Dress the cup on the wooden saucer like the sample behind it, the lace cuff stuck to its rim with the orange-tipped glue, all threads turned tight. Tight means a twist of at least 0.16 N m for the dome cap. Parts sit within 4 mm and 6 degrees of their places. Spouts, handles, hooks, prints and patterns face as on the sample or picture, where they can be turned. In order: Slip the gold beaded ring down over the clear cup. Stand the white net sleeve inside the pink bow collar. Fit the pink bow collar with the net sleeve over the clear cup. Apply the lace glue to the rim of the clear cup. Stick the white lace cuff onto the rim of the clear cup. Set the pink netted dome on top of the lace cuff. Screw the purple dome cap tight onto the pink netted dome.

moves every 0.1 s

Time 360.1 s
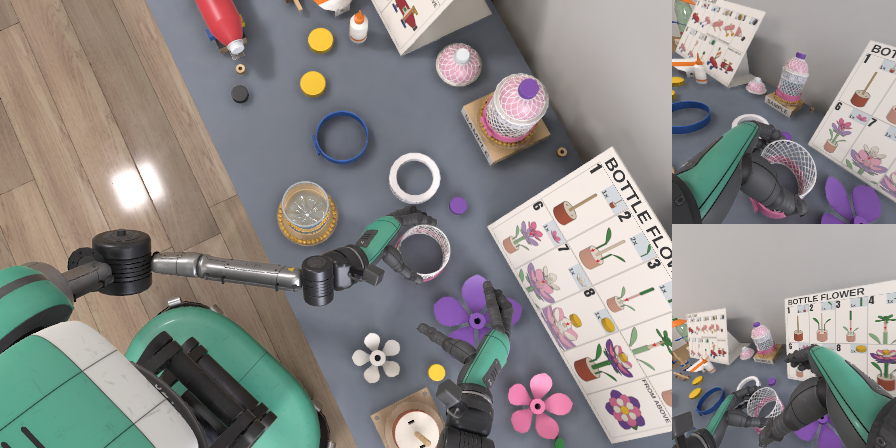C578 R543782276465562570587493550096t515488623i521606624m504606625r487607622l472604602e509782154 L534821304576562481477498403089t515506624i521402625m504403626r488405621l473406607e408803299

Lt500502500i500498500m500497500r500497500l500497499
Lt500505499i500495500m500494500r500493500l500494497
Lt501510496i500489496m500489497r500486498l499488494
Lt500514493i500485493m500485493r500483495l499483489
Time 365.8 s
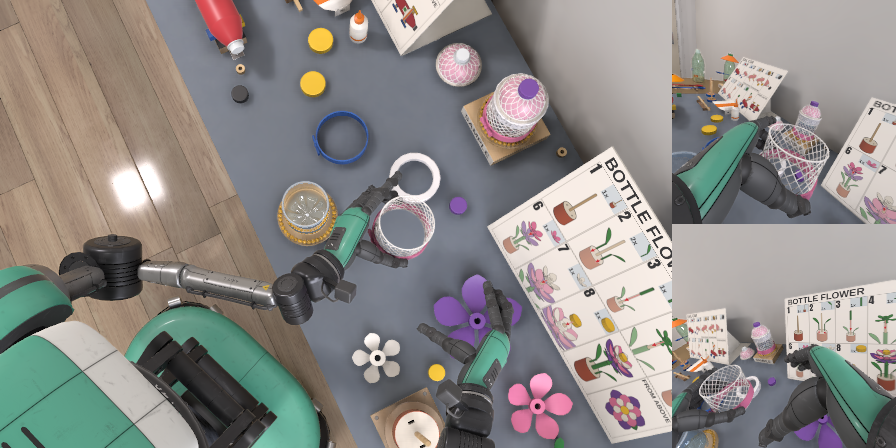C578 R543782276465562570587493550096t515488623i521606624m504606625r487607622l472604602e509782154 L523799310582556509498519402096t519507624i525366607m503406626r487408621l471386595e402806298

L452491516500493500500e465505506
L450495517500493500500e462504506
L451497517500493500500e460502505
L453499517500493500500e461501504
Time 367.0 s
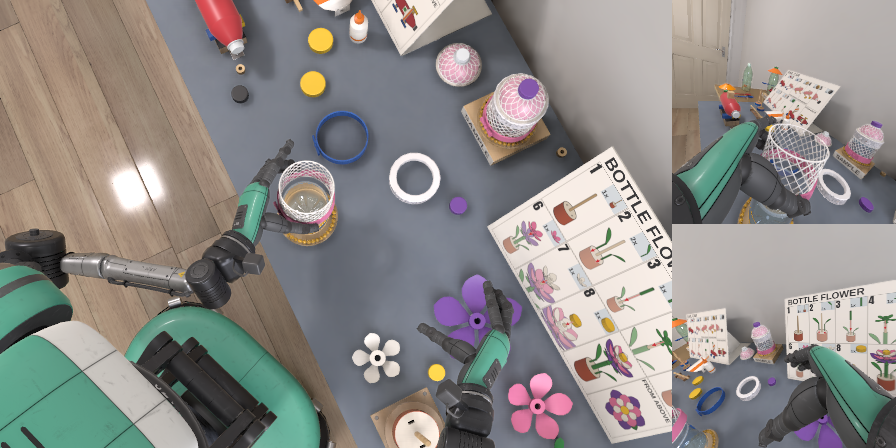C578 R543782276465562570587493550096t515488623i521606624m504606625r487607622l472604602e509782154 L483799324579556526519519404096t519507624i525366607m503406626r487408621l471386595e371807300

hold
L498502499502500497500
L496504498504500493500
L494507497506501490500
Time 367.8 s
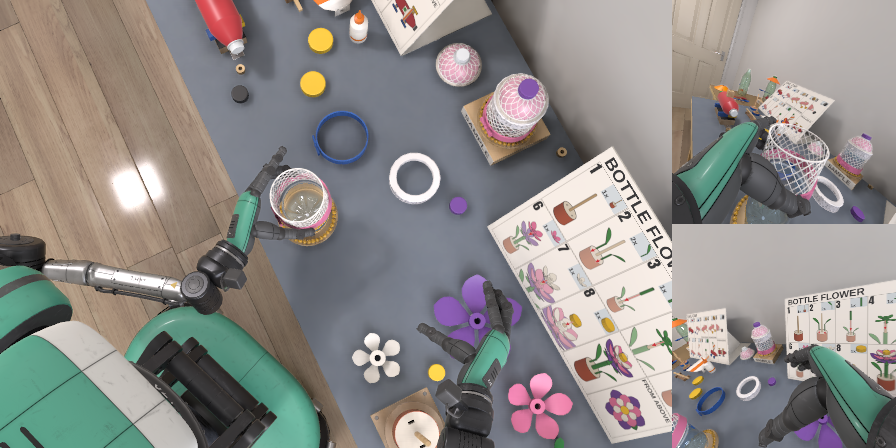C578 R543782276465562570587493550096t515488623i521606624m504606625r487607622l472604602e509782154 L481804323587540530521525405096t519507624i525366607m503406626r487408621l471386595e363806298

L503504501499500503500
L503503501498500506500
L502504501498500507500
L502508501498500506500
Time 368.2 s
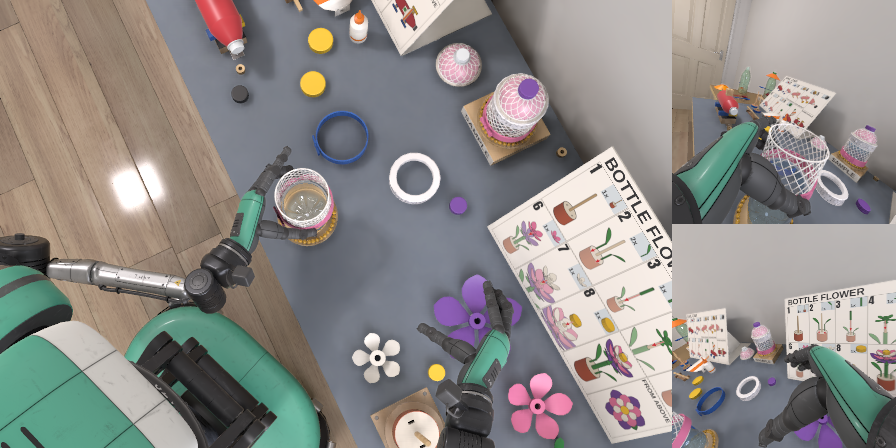C578 R543782276465562570587493550096t515488623i521606624m504606625r487607622l472604602e509782154 L482806324583547529519524405096t519507624i525366607m503406626r487408621l471386595e365807298

L501513500498500504500e502500502
L500519500499500502500e499499501
L499524500e496500498
L499528500e496501496
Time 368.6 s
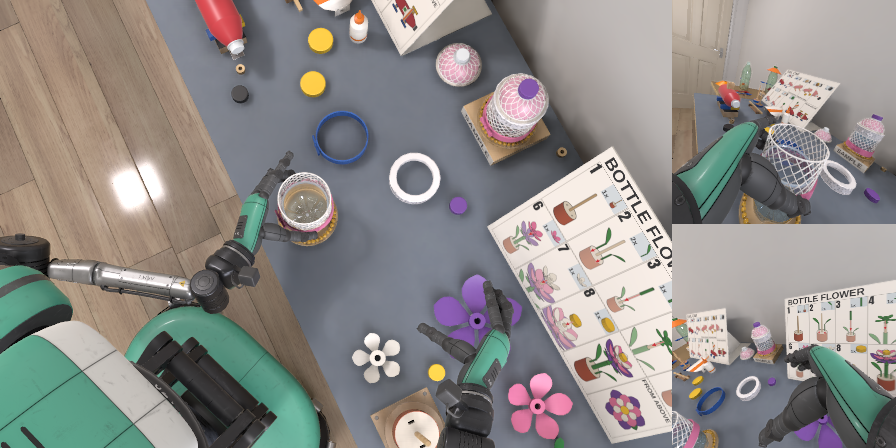C578 R543782276465562570587493550096t515488623i521606624m504606625r487607622l472604602e509782154 L482815324582550528518524405096t519507624i525366607m503406626r487408621l471386595e365807298

L499529499e497501496
L500525499
L500520499
L500514500
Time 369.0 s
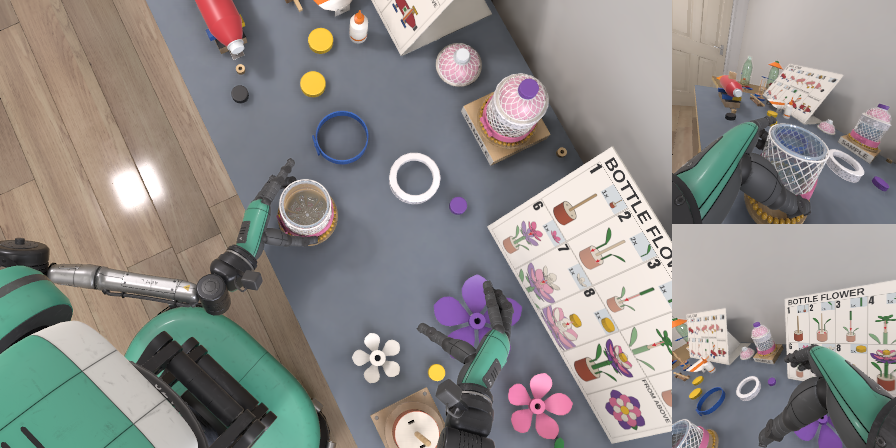C578 R543782276465562570587493550096t515488623i521606624m504606625r487607622l472604602e509782154 L482825323582550528518523405096t519507624i525366607m503406626r487408621l471386595e364807297

L500509500
L500504500
hold
hold
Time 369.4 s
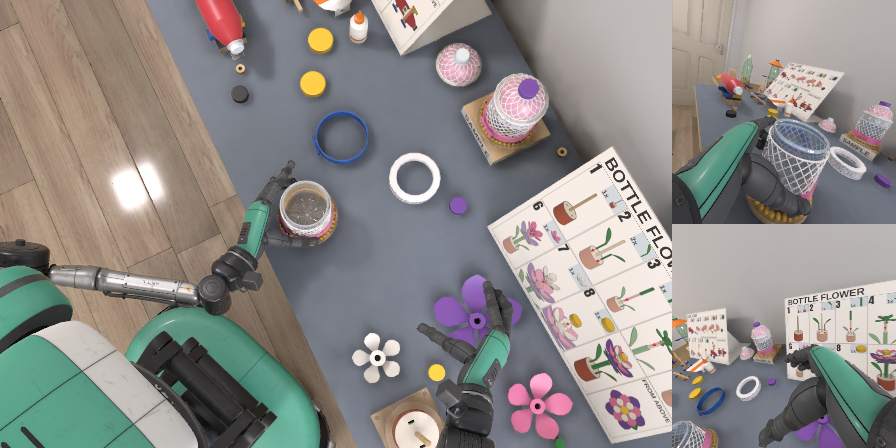C578 R543782276465562570587493550096t515488623i521606624m504606625r487607622l472604602e509782154 L482826323582550528518523405096t519507624i525366607m503406626r487408621l471386595e364807296

Lt496511497m500488499r500492500
Lt496517494m500487499r500488498
Lt496518493m500487498r500488498
Lt497516492m500490498r500491498
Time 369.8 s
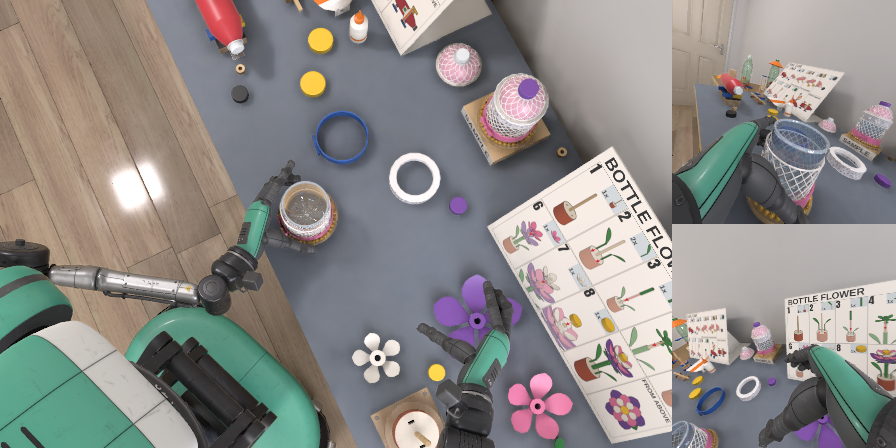C578 R543782276465562570587493550096t515488623i521606624m504606625r487607622l472604602e509782154 L482826323582550528518523405096t515524618i525366607m503392625r487396619l472386595e364807296

Lt498508495m500493499r500497500
Lt499503498m501496500r500499501
Lr500499501
Lt500499501r500498501
Lr500497500
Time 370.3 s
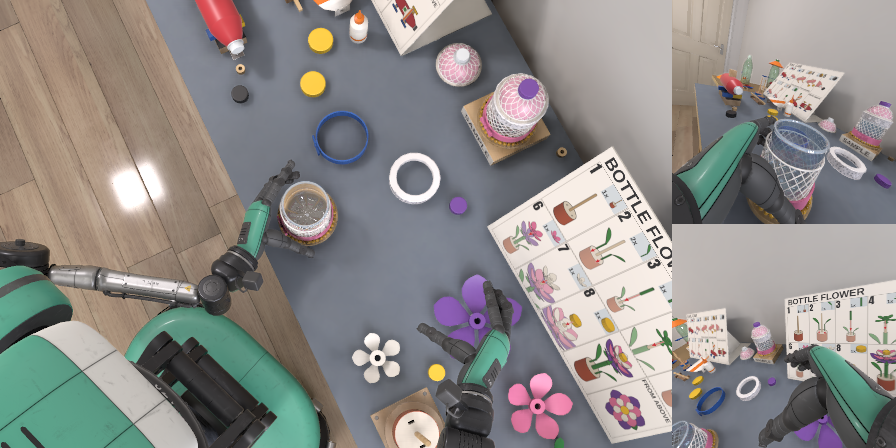C578 R543782276465562570587493550096t515488623i521606624m504606625r487607622l472604602e509782154 L482826323582550528518523405096t514528616i525366607m504387624r487392620l472386595e364807296

Lr500497500
Lr500496500
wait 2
L499496500
L497491499
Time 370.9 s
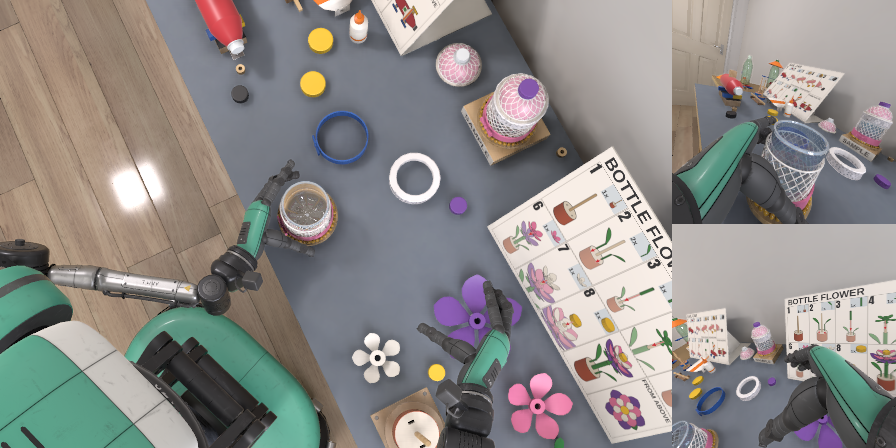C578 R543782276465562570587493550096t515488623i521606624m504606625r487607622l472604602e509782154 L482825323582550528518523405096t514527617i525366607m504387624r487387620l472386595e364807296

L496484499
L495478498
L493470497e496496506
L492464497e496496507
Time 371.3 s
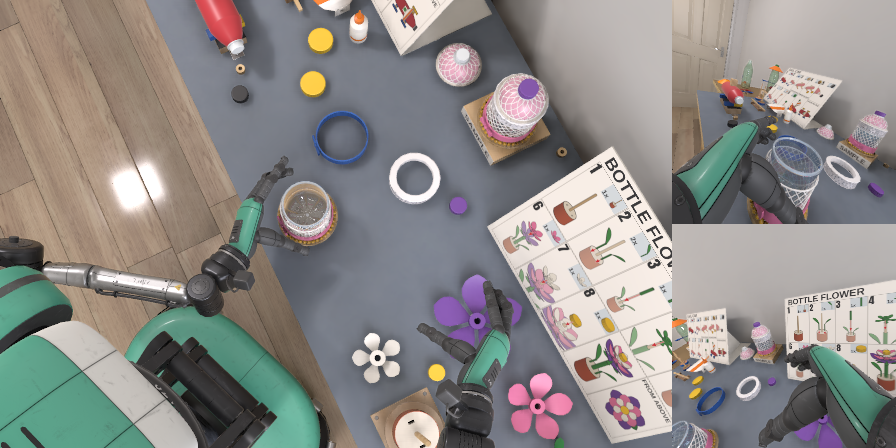C578 R543782276465562570587493550096t515488623i521606624m504606625r487607622l472604602e509782154 L479815322582550528518523405096t514527616i525366607m504387624r487387620l472386595e362806297

L492461498e498496507
L492462498e500498505
L494467498e501498504
L496476498e502499503
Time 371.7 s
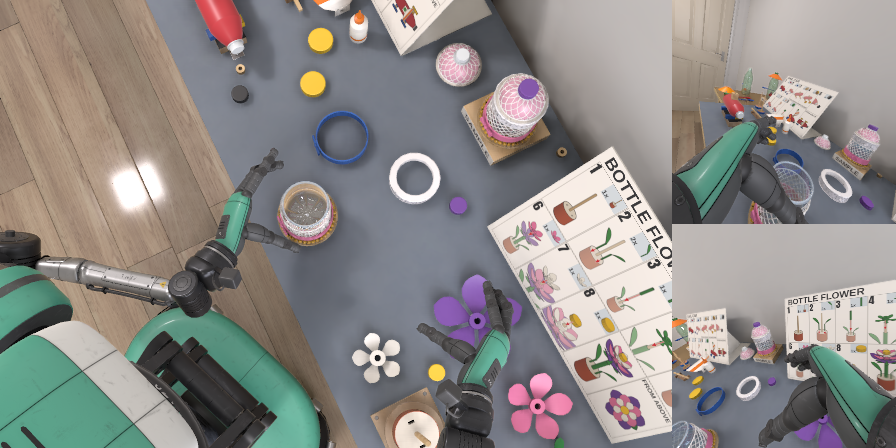C578 R543782276465562570587493550096t515488623i521606624m504606625r487607622l472604602e509782154 L477800321582550528518523405096t514527616i525366607m504387624r487387620l472386595e361805300

L498486499
hold
hold
hold
R500495500
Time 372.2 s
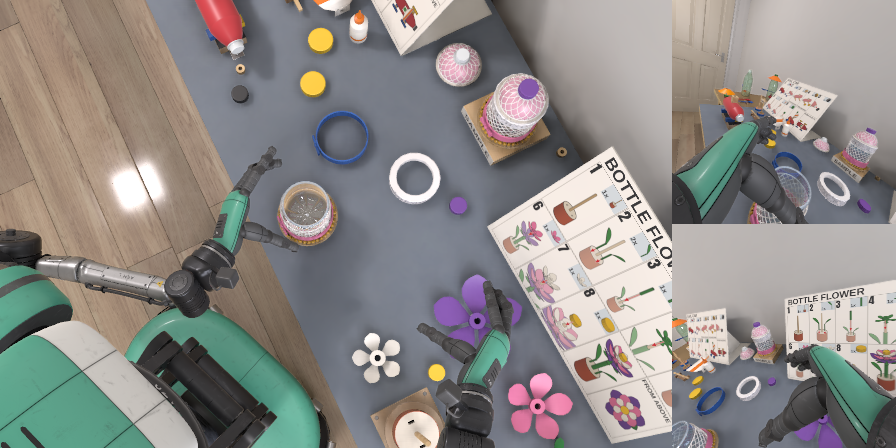C578 R543782276465562570587493550096t515488623i521606624m504606625r487607622l472604602e509782154 L476798321582550528518523405096t514527616i525366607m504387624r487387620l472386595e362805300

R500490500
R500487500
R500488500
R500493500
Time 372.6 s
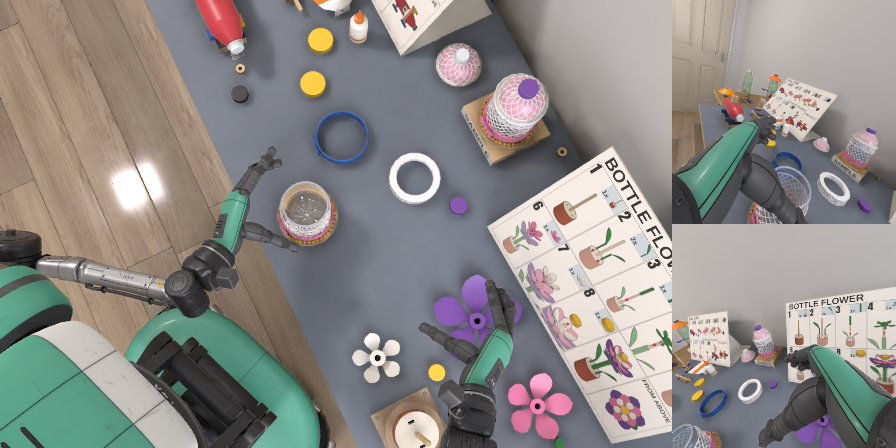C578 R543777276465562570587493549096t515488623i521606624m504606625r487607622l472604602e510780154 L476798321582550528518523405096t514527616i525366607m504387624r487387620l472386595e362805300

R500497500
hold
hold
B501503501
B505512504
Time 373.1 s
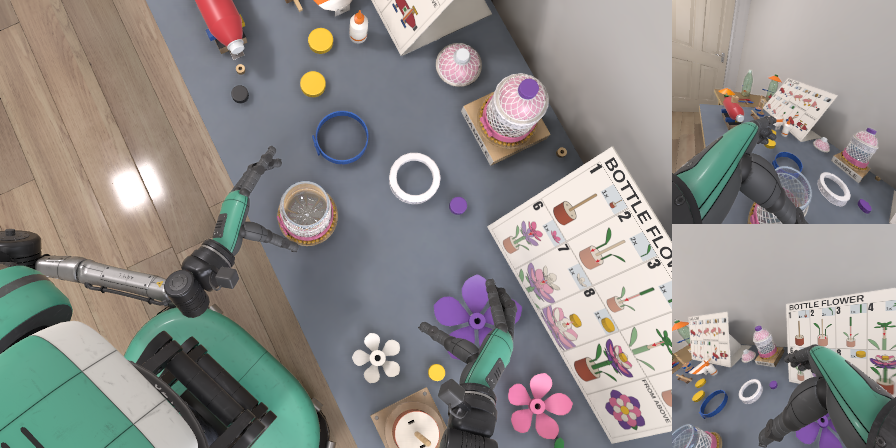C578 R543777276464562570587493550096t515488623i521606624m504606625r487607622l472604602e511780155 L476798322582550528519524405096t514527616i525366607m504387624r487387620l472386595e361805300

B510525509
B514538514
B518548518
B521556520
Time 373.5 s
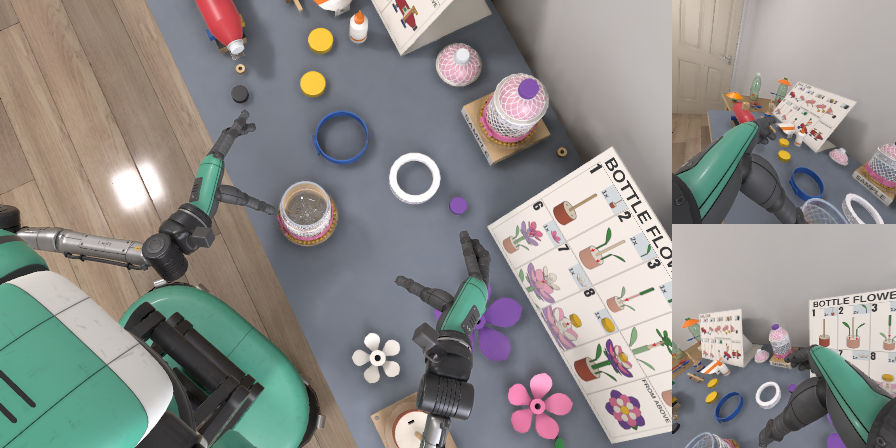C578 R532777298462562569584493553096t515488623i521606624m504606625r487607622l472604602e506780172 L464798341581550532523524406096t514527616i525366607m504387624r487387620l472386595e352805312

B522560521
B522560521
B521557521
B519551519
